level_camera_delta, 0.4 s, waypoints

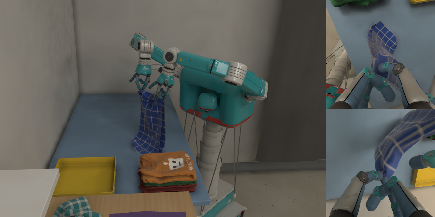R -90 482 1432, -7 100 -7, -71 -10 -69, 0, tips 0 -4 121, -17 0 79, 0 9 123, -98 0 106. L 15 489 1317, -18 98 4, -73 -10 -68, 0, tips 0 3 120, -17 0 79, 0 -10 124, -98 0 106. Base. Camera 786, 2 38 92, 100 -4 0

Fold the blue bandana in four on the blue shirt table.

R455442457494491509500t500503497i500500501m500492496r500500500 L455441460495508512500t500496498i500500500m500509496r500500500 B500500500
